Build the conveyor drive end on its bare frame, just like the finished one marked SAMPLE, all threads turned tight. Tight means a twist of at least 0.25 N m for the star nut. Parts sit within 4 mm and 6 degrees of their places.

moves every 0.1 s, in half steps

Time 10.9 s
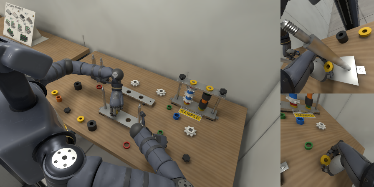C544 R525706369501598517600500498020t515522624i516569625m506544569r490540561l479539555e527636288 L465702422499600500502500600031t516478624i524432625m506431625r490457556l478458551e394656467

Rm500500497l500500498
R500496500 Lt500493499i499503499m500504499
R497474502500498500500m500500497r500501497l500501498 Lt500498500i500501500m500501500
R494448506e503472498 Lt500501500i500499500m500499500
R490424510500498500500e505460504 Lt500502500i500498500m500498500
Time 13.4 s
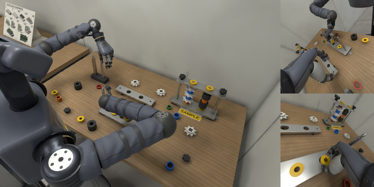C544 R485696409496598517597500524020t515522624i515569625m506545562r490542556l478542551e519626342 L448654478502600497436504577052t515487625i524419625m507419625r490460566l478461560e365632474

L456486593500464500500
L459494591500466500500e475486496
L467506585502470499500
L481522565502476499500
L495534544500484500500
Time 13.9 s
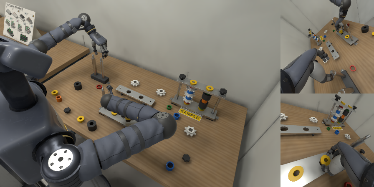C544 R486696410496598517597500524020t515522624i515569625m506545562r490542556l478542551e520627342 L438654500504600497416505555052t515487625i524419625m507419625r490460566l478461560e359630472

L501524522
hold
hold
hold
L500500500
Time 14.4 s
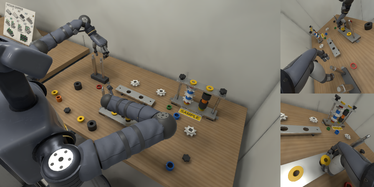C544 R487696410496598517597500524020t515522624i515569625m506545562r490542556l478542551e520627342 L438657503504600497415505552052t515487625i524419625m507419625r490460566l478461560e360631473

hold
R500506500t502515497i502485496m500500501l501499501 L500512500500498500500t500495500i500505500m500505500
R499514498502500499500t502522495i502479494 L501532497
R499518498r500501500 L499546498i500505500m500505500
R500518500t502523494i503478493 L499550498t500496500i500505500m500505500
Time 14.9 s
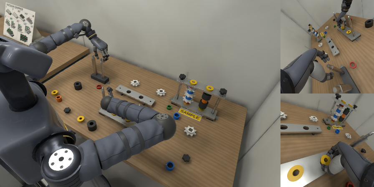C544 R487699410496598518597499524019t516523624i514569625m506545563r490543556l478541552e520628342 L438664503504600497414505552043t515482625i524425625m506424625r490460566l478461560e358633472

R500516500l500500499 L500542500t500496500i500505500m500505500
R499516498m500500499 L500526500t500496500i500505500m500505500
R499512498 L502512499t499496500i500505500m500505500
R500506500 Lt499496500i500505500m500505500
L499500498t500495500i500505500m500505500
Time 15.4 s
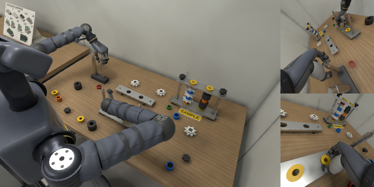C544 R486702410496598518597499524019t516523624i515569625m506545562r490543556l478541551e519631342 L438670503504600497414505552029t515476625i524433625m506432625r490460566l478461560e357635472

Lt500495500i500505500m500505500
Lt500495500i500505500m500505500
Rt501522494 Lt500495500i500505500m500505500
Lt500495500i500505500m500505500
Lt500495500i500505500m500505500
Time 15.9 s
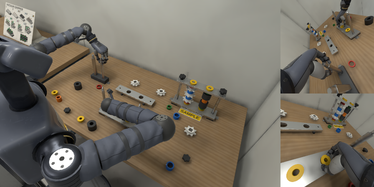C544 R486702410496598518597499524019t516523624i515569625m506545562r490543556l478541551e519631342 L438670503504600497415505552015t515470625i524440626m506440625r490460566l478461560e357635472

Lt500499500i500506500m500505500
Lt500494498i499502499m500502499
Lt501485495i498506497m499505497r500499498l500499498
Lt502476491i498508496m499508495r500500497l501500497
Lt503476491i498511496m499510495l501499497
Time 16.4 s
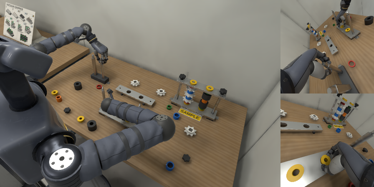C544 R486702410496598518597499524019t516523624i515569625m506545562r490543556l478541551e519631342 L438670503504600497414505552011t515467624i524440625m506441625r490460564l479461558e357635472

Li498512496r500500497l501499497
Lr500500497
Lt502479492l500500498
Rt500522494 Lr500500497l500500498
hold
Lr500499497l500499498
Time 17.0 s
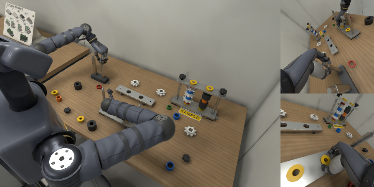C544 R486702410496598518597499524019t516523624i515569625m506545562r490543556l478541551e519631342 L438670503504600497414505552011t515467624i524441625m506441625r490460559l479460554e357635472

L502498499
L502496499
Lr499499498l500499498
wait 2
Rt500511498i502488498 L499494498r500498499
Rt501500500i500499500 L499490498
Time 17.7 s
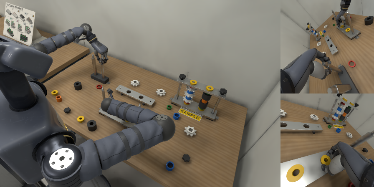C544 R486702410496598518597500524019t515523624i515570625m506545562r490543556l478541551e519631342 L438669503504600497415505552011t515467624i524440626m506441625r490458556l478458551e357635472

Rt500498500i500501500 L500480500
Rt500497500i500502500 L500470500
Rt500496500i500503500 L501456497
R499496498t500492500i500508500m500499503r500499502l500499501 L502440495
R496480500t500482500i500517500m500499507r500500504l501498505 L504422491
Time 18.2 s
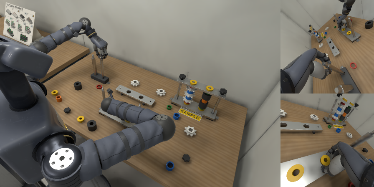C544 R486702410496598518597500524029t515516624i514576626m506544564r490543557l478541551e519631342 L439659503504600497414505552011t515467624i524440626m506441625r490457556l478458551e359632472

R494462501t500485500m500499509r500499504l501499504 L507414484e515472506
R484446500502496499500t500491500i501509500m500499507r500497504l501498504 L511408475501502502500e519468505
R475440496503490501500t500499500m500500505r500498504l500499504 L517404465500506500500
R478456485505484502500t500501500r500499504e508470482 L525410450500510500500e521484504
R488482470508480502500m500501502r500500504l500501503e520482461 L528424436500514500500t502479493i497513495e529478502
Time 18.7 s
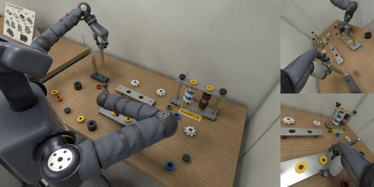C544 R482690408494598520595499532046t515505624i515588626m506543573r490540564l478539558e520624341 L443635494504600498417505556011t515467624i524440626m506441625r490457556l478458551e365625474

R494504457512474505500r500500502l501500502e526498440 L535444423500518500500
R500516450513468507500m500500501r500500502 L540466411500522500500
R500522447511468508500 L541494406500526500500
R501524449510468506500 L540514404500528500500
R500524450511468508500 L539530405498528501500
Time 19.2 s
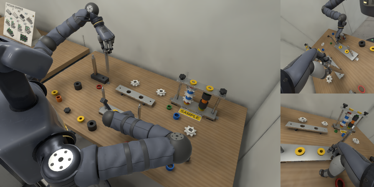C544 R481694395482595527582499558045t515505624i515588626m506543574r490540566l479539560e528626320 L454632470503600497432504574011t515467624i523440626m506441625r490457556l478458551e373625475

R500522450511468508500 L540540407498528501500
R502520446509468509500e505504390 L541544406499530498500e537520500
R506518442509468511500e496494383 L542544408499530498500e540520498
R516508434509468511500e486486368 L542542408500530500500e553520496
R523498430508470510500e473484362 L545540408500532500500e567518492
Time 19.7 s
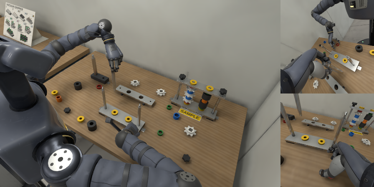C544 R483698379465590527561500579045t515505624i515588626m506543574r490540566l479539560e528626289 L466645445502600496456504590011t515467624i523440626m506441625r490457556l478458551e384630474

R524490436507476508500e465484380 L547534407498534501500e576518488
R520488450504482507500e465486409 L549530406497534499500e582516482
R513492474503490505500 L551528410499534498500t501479492e589512475
L551524414500534500500e586510470
R500500500 L547520424500532500500e586504466
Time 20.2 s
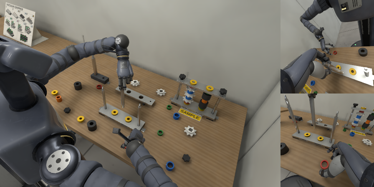C544 R486696371459587526552500586045t515505624i515588626m506543574r490540566l479539560e522624269 L479653420500600495486505599011t515467624i523440626m506441625r490457556l478458551e407634469

L543518433500528500500
L531516448499522498500
L522516465499514498500
L511516482500508500500
L503514494500504500500
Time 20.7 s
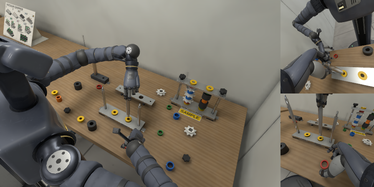C544 R486696371459587525552500585045t515505624i515588626m506543574r490540566l479539560e522623269 L486658410499600495502505600011t515467624i523440626m506441625r490457556l478458551e421636462

L501508497
L499504498
hold
hold
hold
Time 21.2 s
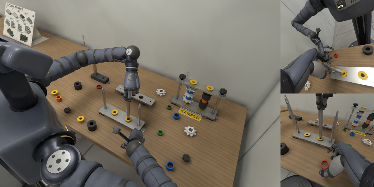C544 R486696371459587525552500585045t515505624i515588626m506543574r490540566l479539560e522624269 L486660410500600495502505600011t515467624i523440626m506441625r490457556l478458551e421637462

L500500500
L500502500
L497504499
L497506499
L498510501
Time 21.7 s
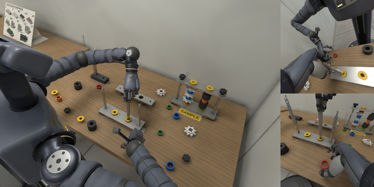C544 R486696371459587525552500585045t515505624i515588626m506543574r490540566l479539560e522624269 L486662410500600495502505600011t515467624i523440626m506441625r490457556l478458551e420638462

L500510500
L500510500
L499508498
L497504499
hold
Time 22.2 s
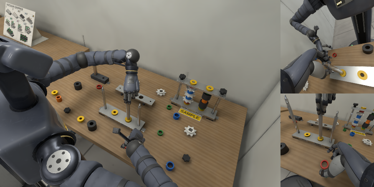C544 R486696371459587525552500585045t515505624i515588626m506543574r490540566l479539560e522624269 L486664410500600495502505600011t515467624i523440626m506441625r490457556l478458551e420640462

hold
hold
L503504501
L503510501498500501500
L503512501
L500512500
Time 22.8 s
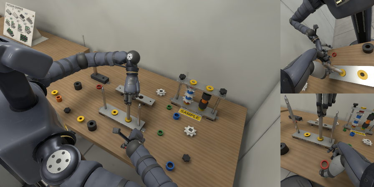C544 R486696371459587525552500585045t515505624i515588626m506543574r490540566l479539560e522624269 L487667410499600494502506600011t515467624i523440626m506441625r490457556l478458551e420641462

L500512500
L499512498t500480492i498514494
hold
hold
hold
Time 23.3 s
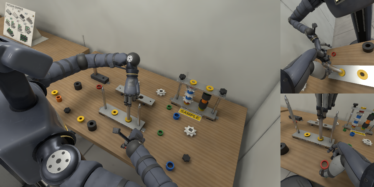C544 R486696371459587525552500585045t515505624i515588626m506543574r490540566l479539560e522624269 L487669410499600494502506600011t513468624i524442625m506441625r490457556l478458551e420643461

Lt503479493i497512496
hold
L498500501
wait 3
L500502500t502489497i499506498m500505498
Lt500501500i500501500m500501500
Lt500501500i500498500m500498500
Lt500502500i500497500m500497500
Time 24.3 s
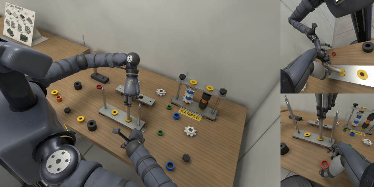C544 R486696371459587525552500585045t515505624i515588626m506543574r490540566l479539560e522624269 L486669410499600494502506600014t513470624i524441626m505441625r490457556l478458551e420643461

Lt500503500i500496500m500496500
Lt501507500i500491500m500492500r500501502l500501501
Lt501514500i500484500m500484500r500504503l501503503
Lt502512500i500485500r500501505l501502505
Lm501490500r500501504
